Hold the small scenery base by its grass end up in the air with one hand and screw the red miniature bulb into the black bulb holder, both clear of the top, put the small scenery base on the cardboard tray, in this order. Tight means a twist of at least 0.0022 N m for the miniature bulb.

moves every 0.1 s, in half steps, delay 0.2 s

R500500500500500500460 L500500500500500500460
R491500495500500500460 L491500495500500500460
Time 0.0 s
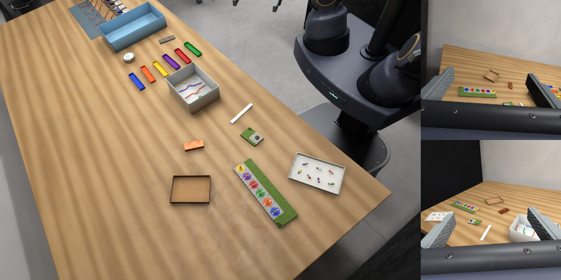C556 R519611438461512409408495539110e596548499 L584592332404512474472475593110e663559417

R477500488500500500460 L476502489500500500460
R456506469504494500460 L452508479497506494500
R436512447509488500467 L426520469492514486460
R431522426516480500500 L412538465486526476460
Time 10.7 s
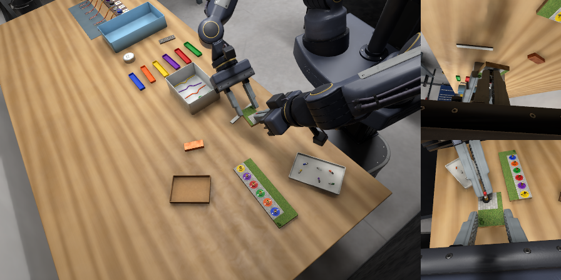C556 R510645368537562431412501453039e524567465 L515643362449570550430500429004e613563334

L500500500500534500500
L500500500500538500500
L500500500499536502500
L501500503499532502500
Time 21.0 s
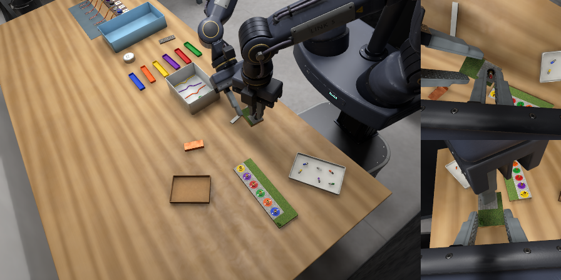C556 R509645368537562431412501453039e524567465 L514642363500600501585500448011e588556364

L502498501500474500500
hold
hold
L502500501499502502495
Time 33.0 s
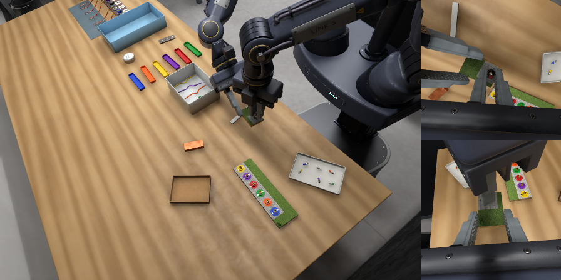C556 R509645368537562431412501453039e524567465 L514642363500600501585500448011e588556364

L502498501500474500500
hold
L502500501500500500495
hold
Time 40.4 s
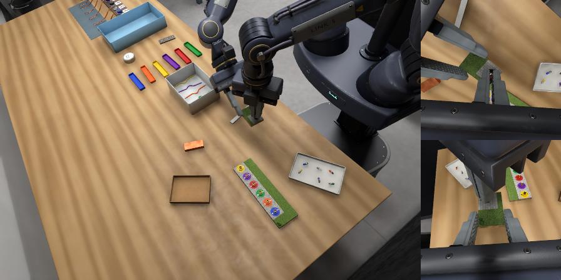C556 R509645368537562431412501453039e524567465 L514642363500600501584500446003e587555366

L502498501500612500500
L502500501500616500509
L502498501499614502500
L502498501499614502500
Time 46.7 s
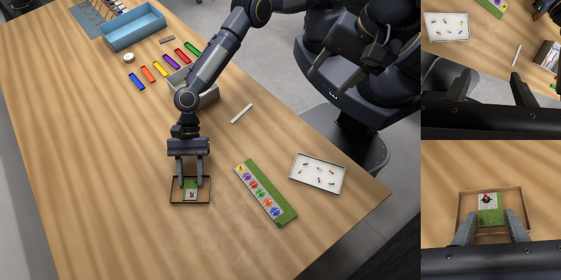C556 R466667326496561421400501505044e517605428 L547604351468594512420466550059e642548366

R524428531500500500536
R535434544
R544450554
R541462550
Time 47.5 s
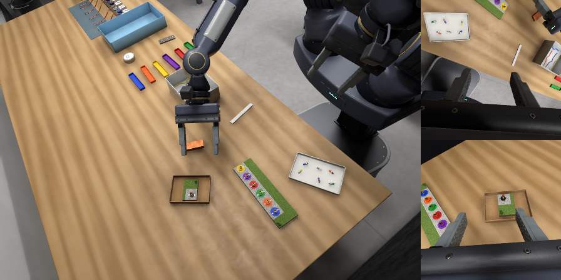C556 R476647339496561421400501506081e522579442 L548604351468594512420466550059e642548366

hold
hold
hold
hold
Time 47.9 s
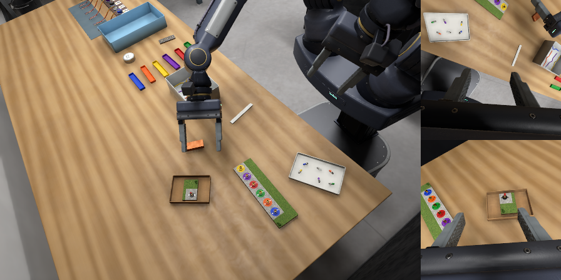C556 R476646340496561421400501505080e522578443 L547604351468594512420466550059e642548366

hold
hold
hold
hold
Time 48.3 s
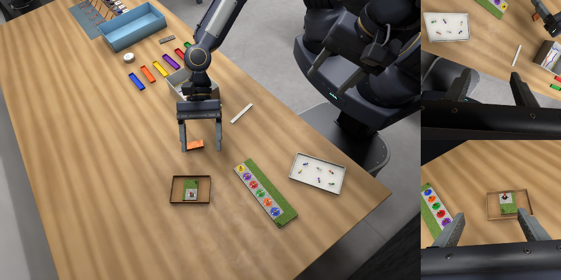C556 R476646340496561421400501505080e522578443 L547604351468594512420466550059e642548366

hold
hold
hold
hold
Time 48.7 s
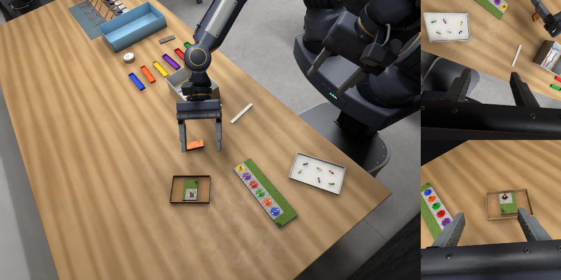C556 R476646340496561421400501505080e522578443 L547604351468594512420466550059e642548366

done
